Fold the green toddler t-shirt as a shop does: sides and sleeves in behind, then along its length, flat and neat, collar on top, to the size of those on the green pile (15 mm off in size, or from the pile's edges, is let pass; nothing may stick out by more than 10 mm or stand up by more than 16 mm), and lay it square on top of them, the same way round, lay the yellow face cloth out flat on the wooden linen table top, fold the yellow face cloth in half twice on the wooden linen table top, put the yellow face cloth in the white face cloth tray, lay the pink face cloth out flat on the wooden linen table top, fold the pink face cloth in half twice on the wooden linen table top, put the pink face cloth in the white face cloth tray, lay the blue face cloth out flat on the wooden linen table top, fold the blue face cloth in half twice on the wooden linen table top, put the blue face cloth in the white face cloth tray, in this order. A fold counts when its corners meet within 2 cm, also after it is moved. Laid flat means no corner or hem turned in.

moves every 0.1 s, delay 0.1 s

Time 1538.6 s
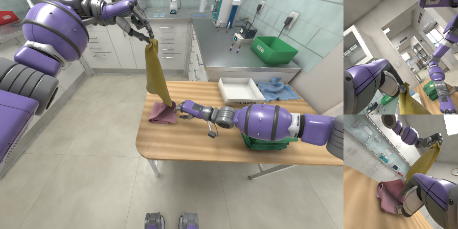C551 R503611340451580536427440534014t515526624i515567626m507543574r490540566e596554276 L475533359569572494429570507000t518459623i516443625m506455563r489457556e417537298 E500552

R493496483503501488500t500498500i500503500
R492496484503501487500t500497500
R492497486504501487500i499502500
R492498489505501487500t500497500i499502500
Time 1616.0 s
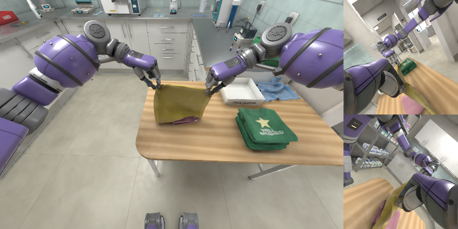C551 R532573335474596506406476475000t516541623i516556624m507545563r490543556e601534278 L478568340535594494407535514000t518460623i516443625m506455563r489457556e404549288 E500552

R500505489498497500500 L499507485500499501500
R501507490 L500509486
R501509491 L500512486
R502511492 L501513485
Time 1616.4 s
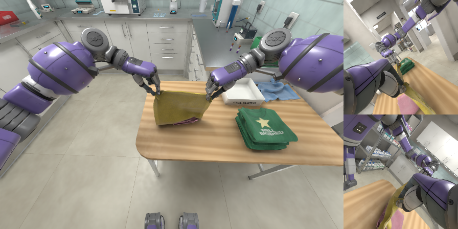C551 R532575331474597503407476473000t516541623i516556625m507545563r490543556e602535276 L478572335534594495407534513000t518460623i516443625m506455563r489457556e400551285 E500552

R501510492 L500513485
R501511491 L501513486
R502511491 L501513486
R502510492 L501513485
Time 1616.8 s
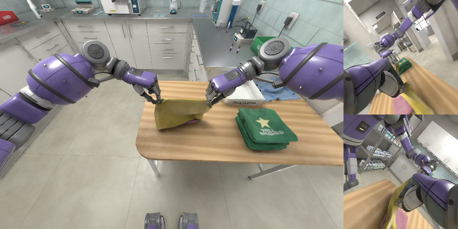C551 R532579327474597503407476473000t516541623i516556625m507545563r490543556e604537274 L479577329534594495407534513000t518460623i516443625m506455563r489457556e397554281 E500552

R502510492 L501513485e491503490
R501511491e504498495 L500513485
R502511492e504499494 L500513485
R501512492 L501515485
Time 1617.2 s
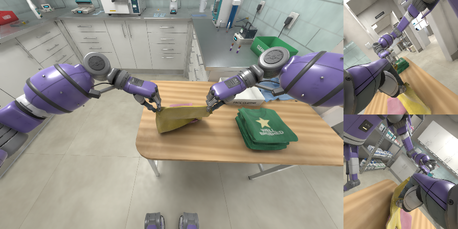C551 R533584324474597503407476473000t516541623i516556625m507545563r490543556e606537270 L479583322534594495407534513000t518460623i516443625m506455563r489457556e393556276 E500552

R501514492 L502516486
R501516492 L502517485
R502515493 L501516486
R502515493 L501516486
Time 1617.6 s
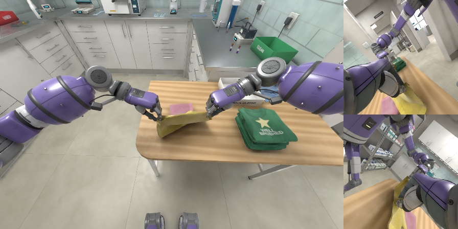C551 R533590321474597503407476473000t516541623i516556625m507545563r490543556e607539269 L479589316534594495407534513000t518460623i516443625m506455563r489457556e391558273 E500552

R501515492 L502516485
R501515492 L502516485
R501514493 L501515486
R501509496 L501509491
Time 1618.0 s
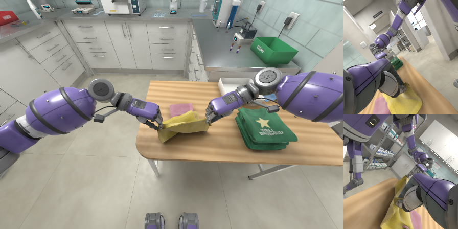C551 R534596318474596503407476473000t516541623i516556625m507545563r490543556e608541267 L480596310534594495407534513000t518460623i516443625m506455563r489457556e390561269 E500552

R501504498
hold
R500500500
hold
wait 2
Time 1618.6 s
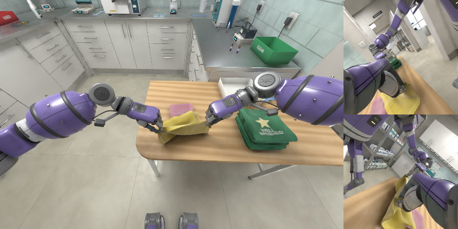C551 R534597317474597503407476473000t516541623i516556625m507545563r490543556e608542266 L480597309534594495407534513000t518460623i516443625m506455563r489457556e389561267 E500552

hold
R502500501501500499500 L501501497500499501500
R503500503502499499500 L503502494500497501500
R504500503502499499500 L504502492501497501500
R504500503502499499500 L504502492501497502500
R504501503502499499500 L504502492500497502500
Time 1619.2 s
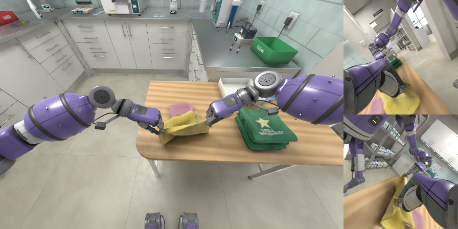C551 R535597318475597505407477472000t516541623i516556625m507545563r490543556e608542266 L481598307533594496406533511000t518460623i516443625m506455563r489457556e388561266 E500552

R504501504502499499500 L503502493500497502500
R501501507i503483493 L500501501
R498500512 L498500508500499500500
R496500515 L496500513
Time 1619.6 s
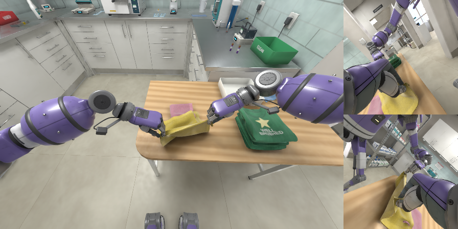C551 R536598320476597507407479470000t516541623i516556625m507545563r490543556e608542267 L482598305531595498405531507000t518460623i516443625m506455563r489457556e387561266 E500552

R496501516e492499513 L496500513
R496501515 L496500513
R496501515 L496501513e503498506
R496503514 L496503513
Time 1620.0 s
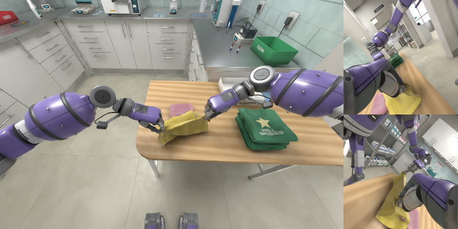C551 R534598326476597507407479470000t516541623i516556625m507545563r490543556e604542272 L481598310531595498405531507000t518460623i516443625m506455563r489457556e389561267 E500552

R497506514 L496506513
R497508513 L496509513
R497507513 L496509513
R497507513 L496509512
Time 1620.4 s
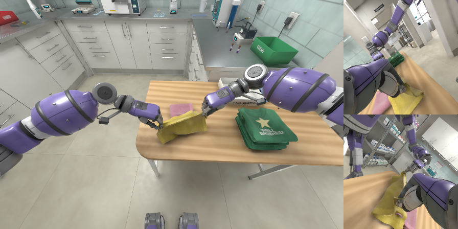C551 R533600332476597507407479470000t516541623i516556625m507545563r490543556e599544277 L479601316531595498405531507000t518460623i516443625m506455563r489457556e391562270 E500552

R497507514 L496508512
R497507514 L496508512
R497507513 L496509512
R497508512 L497510510
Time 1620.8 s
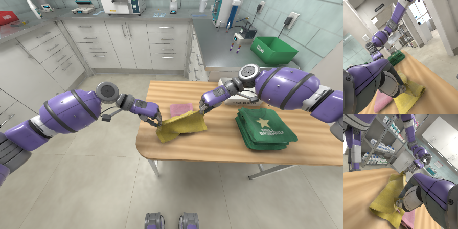C551 R532603337476597507407479470000t516542623i516556625m507545563r490543556e596546280 L478604321531595498405531507000t518460623i516443625m506455563r489457556e393563271 E500552

R498510511 L497512509
R498511510 L497513508
R498510509 L497513507
R498510510 L497513507
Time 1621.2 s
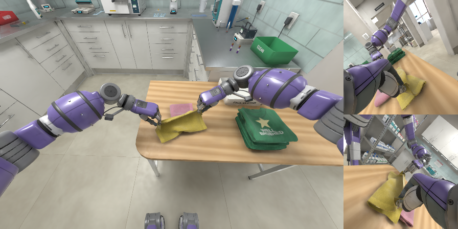C551 R530607341476597507407479470000t516542623i516556625m507545563r490543556e591548284 L477608325531595498405531507000t518460623i516443625m506455563r489457556e396565272 E500552

R497510509 L497512507
R499506506 L498507505
hold
hold
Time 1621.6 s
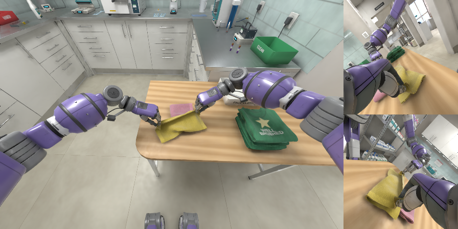C551 R529610345476597507407479470000t516542623i516556625m507545563r490543556e587550286 L476613327531595497405531507000t518459623i516443625m506455563r489457556e398567273 E500552

R500500500 L500500500
R500499499 L500499500
R501495495 L501493496
R503489490 L502487491
R504486487501499500500 L503483488e489490497
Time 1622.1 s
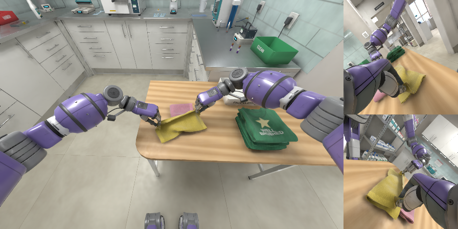C551 R529610344476597507407479470000t516542623i516556625m507545563r490543556e588550285 L476612327531595497405531507000t518459623i516443625m506455563r489457556e398567273 E500552

R503485486e516489491 L504483487
R503486486 L504483488500500501500
R504486485 L504483487
R505489483 L505486485500500500500
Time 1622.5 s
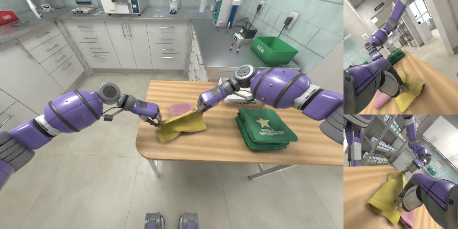C551 R531604339476597508407480469000t516542623i516556625m507545563r490543556e594546282 L478605322530595498405531507000t517459623i516443625m506455563r489457556e394563272 E500552

R505491482 L505490483
R505493480 L505493482
R506492480 L506492481
R506492480 L506493481
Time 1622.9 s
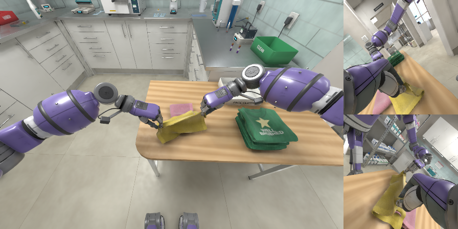C551 R533600331477597508407480470000t516542623i516556625m507545563r490543556e600544276 L480601315530595498405530507000t517459623i516443625m506455563r489457556e391562269 E500552

R506493481 L505494481
R505498483 L504498483
R504502486 L504503485
R504505487 L504505486
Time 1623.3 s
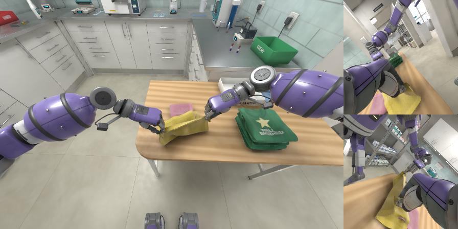C551 R535598323476597508407480469000t516542623i516556625m507545563r490543556e606543269 L482599307530595498405530507000t517459623i516443625m506455563r489457556e388561266 E500552

R503505487e506496492 L504506486
R504505487 L504505486
R504504488 L504505486
R504505487 L504506486
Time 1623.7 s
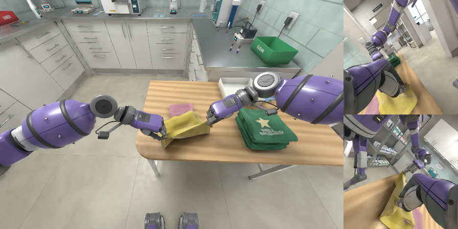C551 R536600318476597508407480469000t516542623i516556625m507545563r490543556e608542266 L484601302530595498405530507000t517459623i516443625m506455563r489457556e387562264 E500552

R503504488 L503506486
R502502492 L502503491
R501501497
hold
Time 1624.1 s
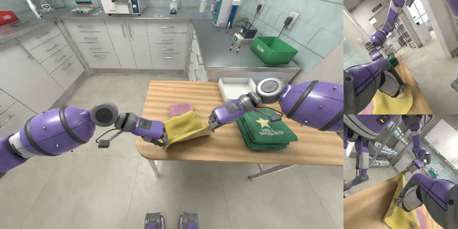C551 R538601314476597508407480469000t516542623i516556625m507545563r490543556e610542262 L485603297530595498405530507000t517459623i516443625m506455563r489457556e386562262 E500552

hold
R504501500 L503499502
R507502500499501500500 L506498505
R510503501 L508498506
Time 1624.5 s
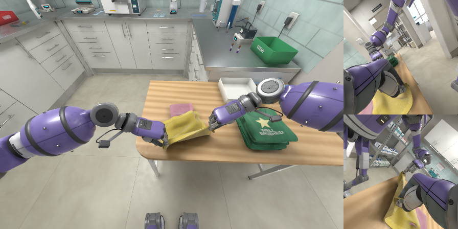C551 R538602314476597508407480469000t516542623i516556625m507545563r490543556e610542262 L485603297530595498405531507000t517459623i516443625m506455563r489457556e387562263 E500552

R509502502 L507497507
R503498506 L502495509
R497493512 L497493512
R494491516 L494492514
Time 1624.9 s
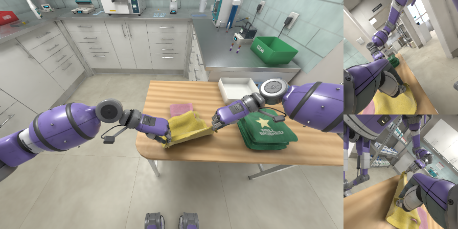C551 R541602315476597507407479470000t516542623i516556625m507545563r490543556e610542263 L488601301530595498405530507000t517459623i516443625m506455563r489457556e389563266 E500552

R493490517 L493491516e500493506
R494490516 L494492515
R493491516 L494493514
R493498517 L494499514
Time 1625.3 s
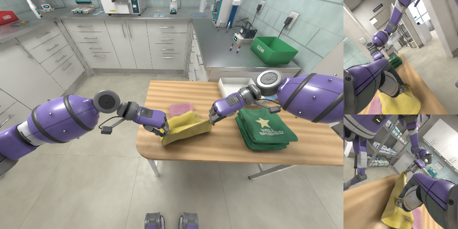C551 R538598322476597507407479470000t516542623i516556625m507545563r490543556e607542268 L485598307530595498405531507000t517459623i516443625m506455563r489457556e390561268 E500552

R492505518 L493505515
R492509518 L493509515
R492509518e487503516 L494509515
R492509518 L494509515
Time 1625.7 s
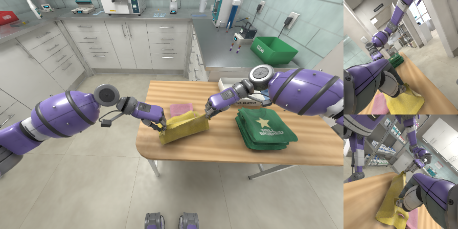C551 R536599328476597507407479470000t516542623i516556625m507545563r490543556e603544273 L483599312531595498405531507000t517459623i516443625m506455563r489457556e391562269 E500552

R493509518 L494509515
R494511514 L494512513
R494513512 L495516511
R494514510 L497518509
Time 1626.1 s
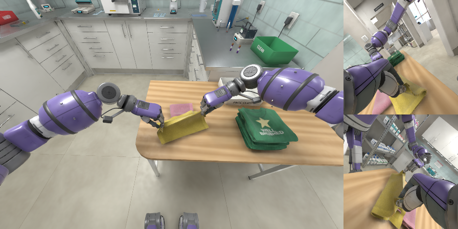C551 R533603335476597507407479470000t516542623i516556625m507545563r490543556e597546279 L480603318531595498405531507000t517459623i516443625m506455563r489457556e393563271 E500552

R494514510 L497518509
R495514510 L496518509
R495513510 L497517509
R497508506 L498511506
